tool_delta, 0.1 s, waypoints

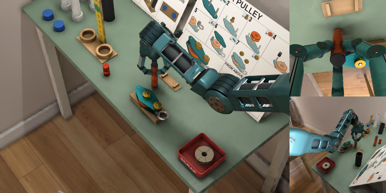R -5 1220 1038, 0 100 0, -1 0 -100, 18, tips 0 -17 152, 15 9 152, -15 9 152. Base. Camera 1316, -2 80 60, 100 3 0

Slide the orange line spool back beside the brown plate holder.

R500500500500500501486t500512495i484491492m515491492 B500500500
